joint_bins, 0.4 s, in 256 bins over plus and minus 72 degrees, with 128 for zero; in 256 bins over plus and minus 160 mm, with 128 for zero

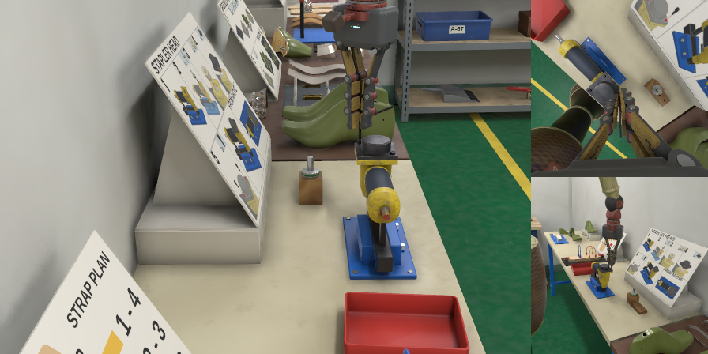R joints -7 20 33 104 0 22 135, 517 63 996, 1 0 -100, 78 -62 1, 3. Torso joints 398. Base. Camera 583 1171 1355, 8 -92 -39, -100 -7 -3

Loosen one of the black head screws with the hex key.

128 129 128 127 128 127 128 0 128 128 128 128
